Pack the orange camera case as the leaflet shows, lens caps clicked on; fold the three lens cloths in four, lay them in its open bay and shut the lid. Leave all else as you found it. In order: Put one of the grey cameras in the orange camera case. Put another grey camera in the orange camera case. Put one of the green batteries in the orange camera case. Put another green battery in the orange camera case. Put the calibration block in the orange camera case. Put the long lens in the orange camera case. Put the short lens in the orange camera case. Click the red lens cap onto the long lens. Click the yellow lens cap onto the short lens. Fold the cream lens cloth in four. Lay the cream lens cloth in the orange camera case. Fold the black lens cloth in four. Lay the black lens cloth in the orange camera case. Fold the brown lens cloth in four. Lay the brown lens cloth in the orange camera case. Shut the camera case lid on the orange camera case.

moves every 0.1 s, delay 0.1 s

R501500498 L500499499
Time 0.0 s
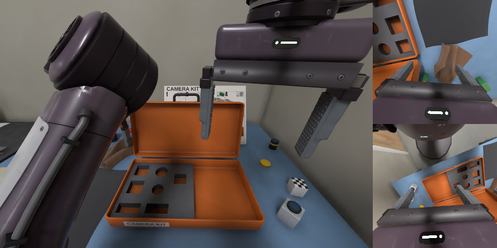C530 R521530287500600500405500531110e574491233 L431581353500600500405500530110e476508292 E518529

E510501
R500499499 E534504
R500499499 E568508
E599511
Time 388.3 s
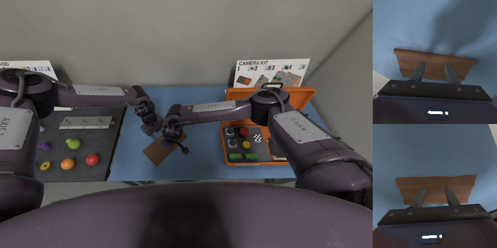C559 R477673319485598514433500426051e557578308 L462673332515598486567500574051e411557300 E497558

R499508498 L502509500
R500508499500501500500 L502509499500501500500
R500510498 L501510499e504514500
R501511498 L501511499e503515499
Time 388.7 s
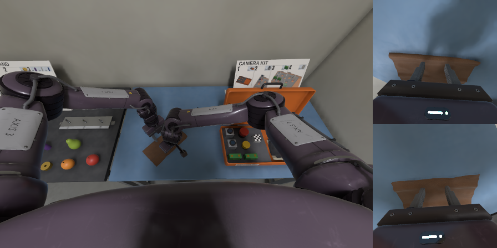C559 R477677318485598514431500428051e556579307 L462677333515598485569500572051e413559300 E497558

R501511500 L500511498e505511500
R501510500 L501509500e506507500
R501506498 L501505499e505506501
hold
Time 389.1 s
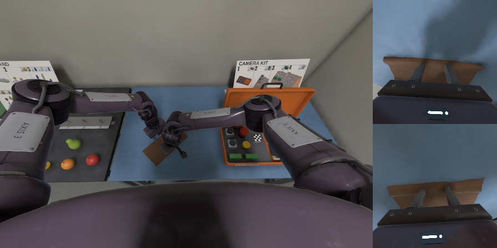C559 R477682319485598514431500428050e555582306 L462682333515598485569500572051e414564300 E497558

hold
hold
R502502499500500500494 L500501499500500500494
hold
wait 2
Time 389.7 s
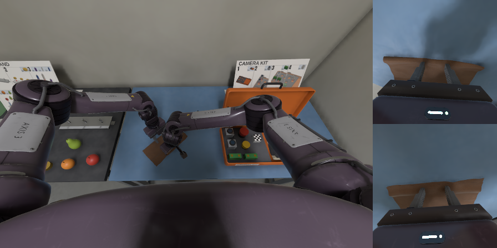C559 R477681319485598514431500428051e555582306 L462681333515598485569500572051e414564300 E497558

R501502499500500500494
L500501498500500500494
hold
hold
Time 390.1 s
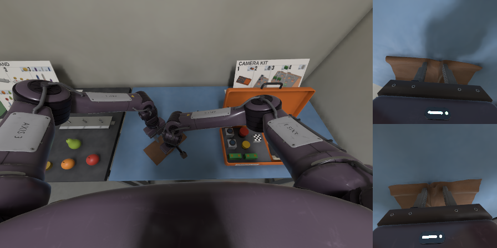C559 R476681319485598514431500428039e555582306 L462681333515598485569500572039e414564300 E497558

R502502499500500500494 L500501499500500500494
hold
R502502499500500499496 L500501498500500500497
hold
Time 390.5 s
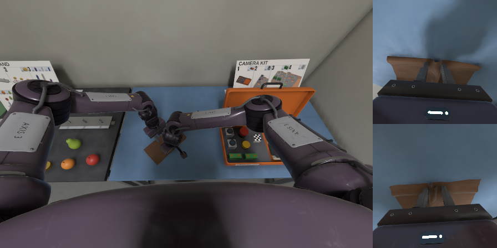C559 R477681319484598514431500428030e555582306 L462681333515598485569500572031e414564300 E497558

hold
R502502499500500500494 L500501499500500501494
hold
R502502499500500500497 L500501499500500500497
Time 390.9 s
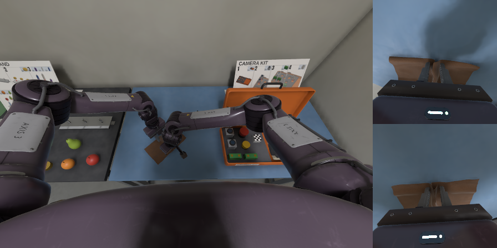C559 R477681319485598514431500428024e555582306 L462681333515598485569500572024e414564300 E497558

hold
L500501498
R501502499500500500494 L500501498500500500494
hold
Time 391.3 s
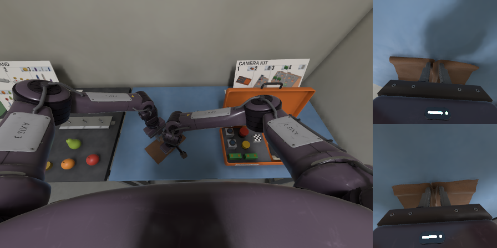C559 R477681319485598514431500428017e555582306 L462681333515598486569500572016e414564300 E497558

R502501499500500500497 L500501499500500500497
hold
hold
R502502499500500499496 L500501499500500500496
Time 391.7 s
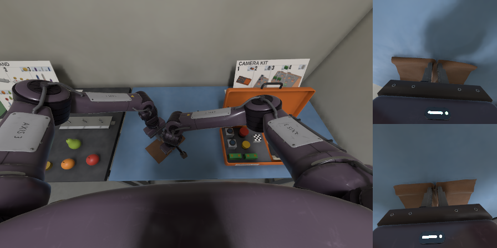C559 R477681319484598514431500428013e555582306 L462681333515598485569500572013e414564300 E497558

hold
R502501499500500500497 L500501498500500501497
hold
R502501499500500500497 L500501499500500500497
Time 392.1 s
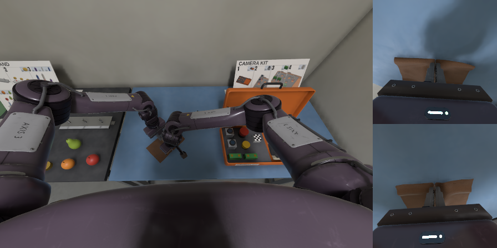C559 R477681319485598514431500428004e555582306 L462681333515598485569500572004e414564300 E497558

hold
hold
R501501499500500500504 L500501499500500500504
hold
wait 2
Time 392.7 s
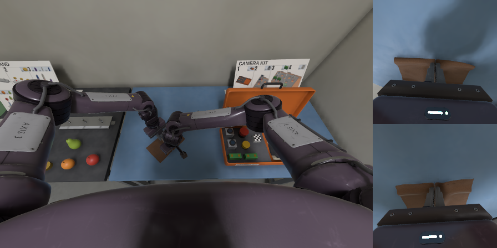C559 R477681319484598515431500428003e555582306 L462681333515598485570500572003e414564300 E497558

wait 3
R502494499 L500493498500499500500
R502486499500499500500 L500485498
R501478500 L500478499501498500500
R501474498500498499500 L500474498
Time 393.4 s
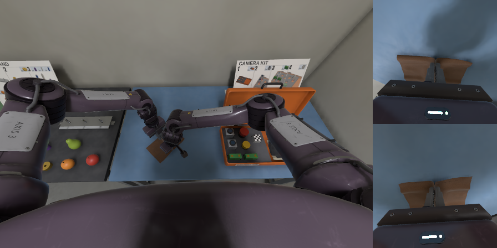C559 R477676318484598514432500427003e557580307 L462676332516598486568500573003e411560299 E497558

R502472499e502485506 L500472498500498501500
R502473499500498500500e503484506 L500472499
R502473500500498500500 L500473499500498500500
R502474500500498500500 L500474498
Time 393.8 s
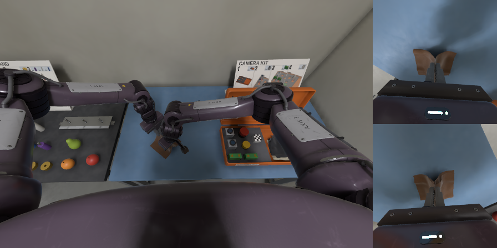C559 R477665319484598514434500425003e558574309 L462665332515598487567500575003e408555298 E497558

R503476499500498500500 L501476497499498500500
R504478498500498500500 L502477497499498500500
R505479498500496500500 L504478495500496500500
R507480499500493500500 L505480494500492500500e495489497
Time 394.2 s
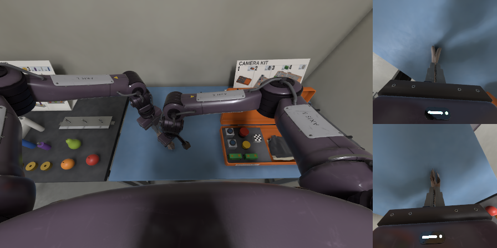C559 R478654319483598514437500422003e562568310 L463653331516598487563500578003e403549295 E497558

R509482499500490500500 L507482493500490500500e496491497
R510483499500488500500 L508483492500489500500
R511485498499488500500 L509485490500488500500
R511486498500488500500 L510487490500488500500
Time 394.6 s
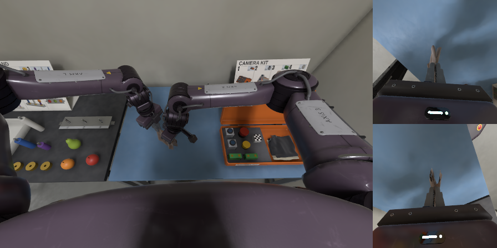C559 R482647319482598511449500414003e566565311 L465647329518598490551500586003e401546294 E497558

R512487498500488499500 L510487490500488500500
R512487498500488499500 L510487490500488500500
R512488498500488500500 L510487489499488500500
R512487498500488500500e515490498 L510487490499488500500
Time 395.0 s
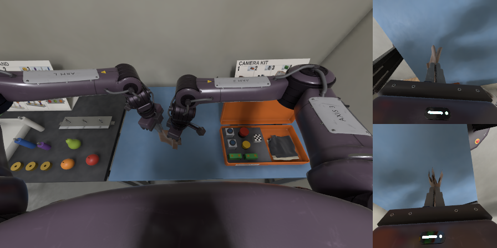C559 R487641318481598507466500406003e571561311 L469641325520598493533500594003e398545292 E497558

R512487498500488500500e513488498 L510487490500488500500
R512488497500488500500 L510487490500488500500
R512487497500488500500 L509487490500488500500
R512487498500488500500e512486497 L509487490500489500500
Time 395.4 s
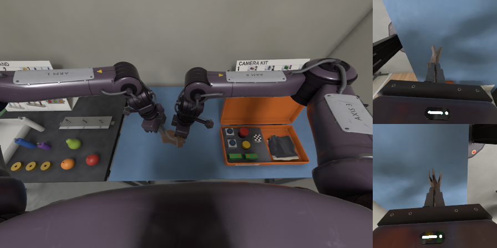C559 R492636318479598503485500401003e577556309 L473636321521598497515500599003e396545291 E497558

R512487498500488500500e510479498 L509487490500489500500
R512487498499488500500e509482497 L509487490500488500500e502499501
R512488498499489500500 L508488490500489500500e503495501
R510490498500490500500 L508490491500490500500e504496502
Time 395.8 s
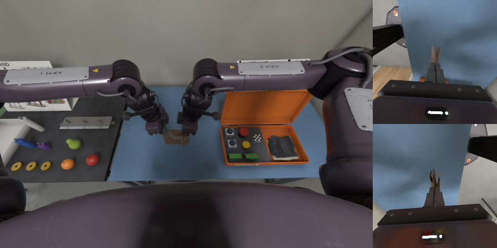C559 R497630317479598499503500400003e582549308 L477630317521598500497500600003e396544290 E497558

R508492498500493499500e503491498 L506492493500493500500
R506494499500495499500e502489499 L504494496500495500500
Re501495500 L501497498
R501499499
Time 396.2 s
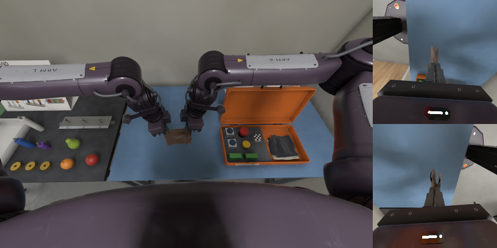C559 R500627317479598497513500401003e585545307 L479627315521598503487500599003e397542291 E497558

hold
L500499499
hold
hold
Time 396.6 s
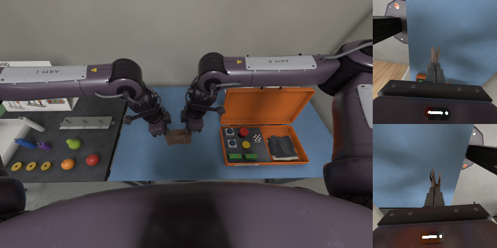C559 R500628317479598497513500401003e585545307 L479628315521598503487500599003e397542291 E497558

hold
hold
hold
hold
hold
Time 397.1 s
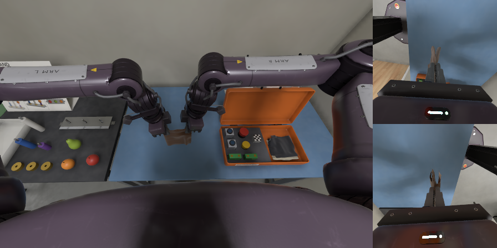C559 R500628317479598497513500401003e585545307 L479628315521598503487500599003e397542291 E497558

hold
B501496496
B504487485
B506475471
B508464458
